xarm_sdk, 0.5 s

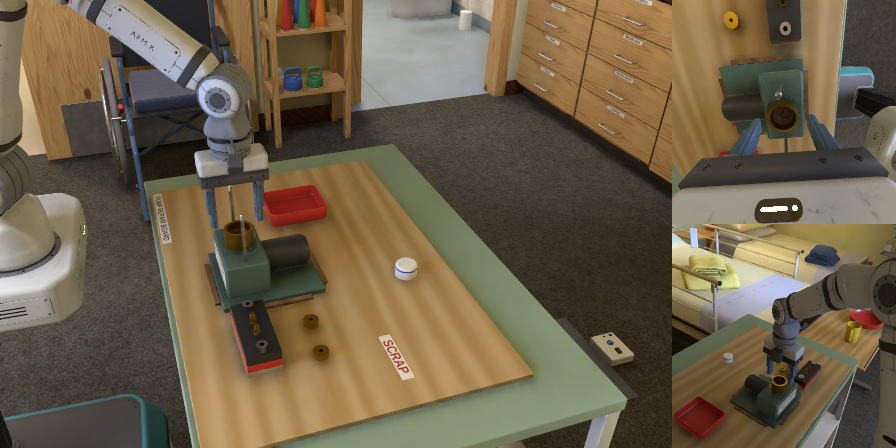R 462 -190 144, -1 0 -100, -100 -4 1, 66. Base. Camera 367 -1162 746, 23 81 -54, 96 -27 0
arm.set_servo_cartesian([462.4, -190.3, 144.2, 179.6, 0.1, -87.5])
arm.set_gripper_position(509)
base.move(0.0, 0.0, 0.0)

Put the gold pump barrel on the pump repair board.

arm.set_servo_cartesian([462.9, -190.4, 129.3, 179.7, 0.1, -87.5])
